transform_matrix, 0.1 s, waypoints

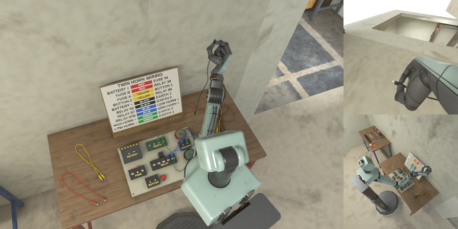R 592 -453 663, 90 -1 44, -2 -100 0, 0, tips 22 42 129, 25 66 130, 8 54 76, -13 51 67. Base. Camera -137 315 1574, 45 -33 -83, -56 -83 3
matrix: -0.437 -0.016 0.899 0.592 0.008 -1.000 -0.014 -0.453 0.899 0.001 0.437 0.663; gripper: 0.000; thumb: 0.022 0.042 0.129; index: 0.025 0.066 0.130; middle: 0.008 0.054 0.076; ring: -0.013 0.051 0.067
base: 0.000 0.000 0.000

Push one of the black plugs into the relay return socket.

matrix: -0.437 -0.030 0.899 0.592 0.014 -1.000 -0.027 -0.453 0.899 0.001 0.437 0.664; thumb: 0.023 0.047 0.127; index: 0.026 0.061 0.127; ring: -0.013 0.051 0.068
base: -0.001 0.000 0.000
